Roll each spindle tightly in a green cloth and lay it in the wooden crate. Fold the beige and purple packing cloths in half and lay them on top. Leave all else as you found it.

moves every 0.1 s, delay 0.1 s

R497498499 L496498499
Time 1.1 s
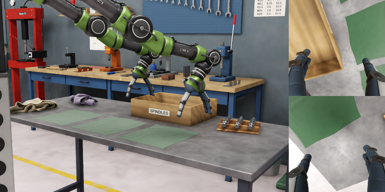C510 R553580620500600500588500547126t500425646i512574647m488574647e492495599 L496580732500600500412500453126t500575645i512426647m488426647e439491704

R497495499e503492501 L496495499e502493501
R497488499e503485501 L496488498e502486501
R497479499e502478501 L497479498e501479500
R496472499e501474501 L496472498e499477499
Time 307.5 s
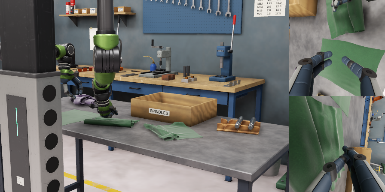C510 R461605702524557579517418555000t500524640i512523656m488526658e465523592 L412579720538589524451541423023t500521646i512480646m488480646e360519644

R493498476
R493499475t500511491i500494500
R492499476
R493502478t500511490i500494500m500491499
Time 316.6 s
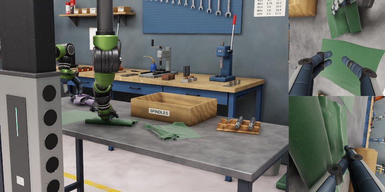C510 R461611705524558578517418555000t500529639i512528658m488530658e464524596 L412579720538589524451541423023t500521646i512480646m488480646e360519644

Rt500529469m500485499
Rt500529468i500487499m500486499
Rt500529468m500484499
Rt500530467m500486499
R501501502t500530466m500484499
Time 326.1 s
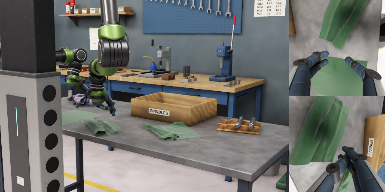C510 R462592664535580548548440564000t500528639i512522655m488509651e473516568 L423587699528595511430528434041t500530646i512471646m488471646e350520654

R538492485504498494500t500507495m500501498 L528519465500515507500
R537495485504498494500 L529519464500515506500
R535497483503497494500t500506496m500501499 L528518464501514506500
R530498482503497494500i500492498m500502500 L525517464501513505500
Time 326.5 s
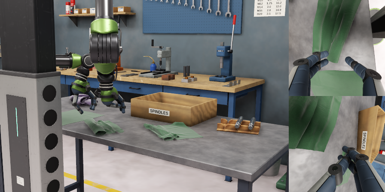C510 R474589659539576553544434562000t500529638i512522654m488509649e466511558 L432593687521597508418522448041t500530646i512471646m488471646e353522665

R525498482502497494500i500493498 L521514466501511504500
R519498485501498495500t500505496 L516511471501509503500
R514498488500499496500i500493497 L511507478501507502500
Ri500493498 L506504487
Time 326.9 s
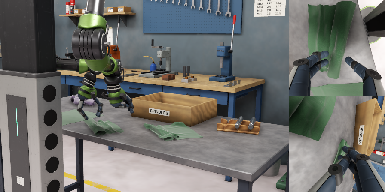C510 R484588653541572556537430561000t500530638i512523654m488509648e454508553 L439598676517598507410518460041t500530646i512471646m488471646e361524670

Rt500506496i500493499
R500500499500500499500
Ri500493500
Rt500504497i500493500 L499500500
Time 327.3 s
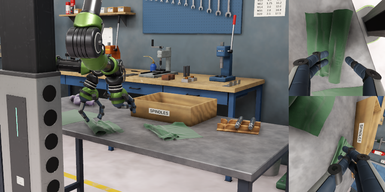C510 R486588652542571556536430562000t500530638i512523653m488509649e451507552 L441599672516598507409518463041t500530646i512471646m488471646e363524671

hold
Ri500493499m500502501
Rt500505496
L500502500500500501500
L500504500499500502500
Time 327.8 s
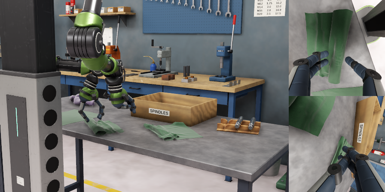C510 R486588652543571556535430562000t500529638i512523654m488509649e452507552 L441599672516598507409518463041t500530646i512471646m488471646e363524671

Rt500506496 L500508500499500503500
Ri500493498 L500511500499500503500
L500514500499500503500
Rt500504497 L500515500498500504500
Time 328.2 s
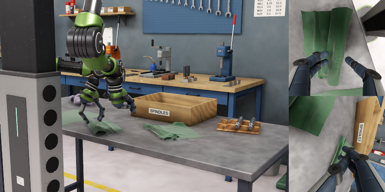C510 R486588652543571556535430562000t500530638i512522654m488509649e452507552 L441602672513599506408515463041t500530646i512471646m488471646e365524671

L500515500498500504500
L500514500
Rt500505496i500494499 L500511500499500502500
Ri500494500 L499508500499500502500
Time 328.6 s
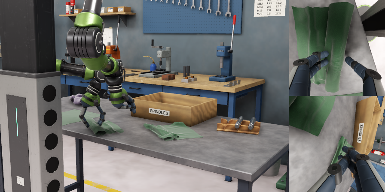C510 R486588652543571556535430562000t500529638i512522653m488509649e452507552 L441606672510599504408511463041t500530646i512471646m488471646e369524671

hold
Rt500505496i500493501
Ri500493500
Rm500503500 L500500501
hold
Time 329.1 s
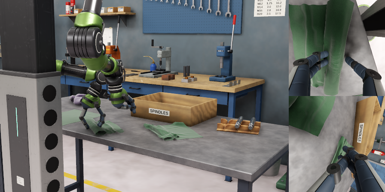C510 R486588652543571556535430562000t500529638i512523655m488509649e452507552 L441608672508600503408509463041t500530646i512471646m488471646e371524671

Ri500493498 Lt500499500i500501500
Lt500490500i500509500m500509500
Lt500488500i500512500m500511500
Lt500489500i500512500m500511500
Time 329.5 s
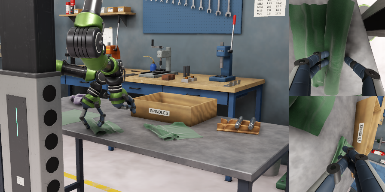C510 R486588652543571556535430562000t500529638i512523655m488508648e452507552 L441608673508600503408509463033t500525646i512475647m488475646e371524671

Ri500493498 Lt500495498i500503499m500503499
Lt500489496i500509497m500509497
Rm500503501 Lt500482493i500514495m500514495
hold
